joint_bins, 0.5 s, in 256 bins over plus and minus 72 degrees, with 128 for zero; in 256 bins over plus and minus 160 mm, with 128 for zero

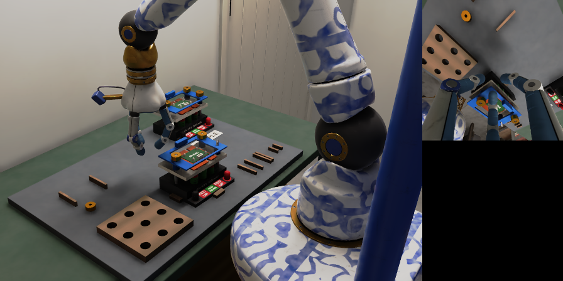R joints 5 23 15 110 -8 49 88, 480 55 136, -1 0 -100, 29 -96 0, 33, tips 0 -24 147, 21 13 147, -21 13 147. Torso joints 516. Base. Camera -161 666 630, 53 -70 -48, -79 -61 2

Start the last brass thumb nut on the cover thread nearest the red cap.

122 151 150 108 105 132 70 59 128 128 128 128 128 128 128 128 128 128 128 128 128
